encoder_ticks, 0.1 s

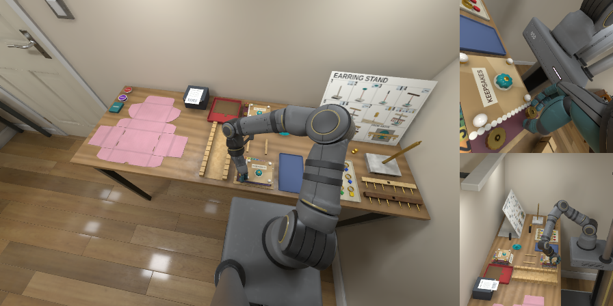R joints 12 57 57 107 -32 80 -142, 295 168 42, 0 0 -100, -91 -41 0, 27, tips 12 19 104, 18 59 105, 3 59 105. Torso joints 553. Base. Head 9 60. Camera 6 171 709, 50 8 -86, 16 -99 0
2187,2691,2693,3265,1679,2959,436,27,12,19,104,18,59,105,3,59,105,553,0,0,2048,2155,2728

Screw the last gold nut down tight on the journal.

2180,2691,2693,3264,1671,2966,427,27,12,19,105,18,59,105,3,58,105,553,0,0,2048,2155,2727
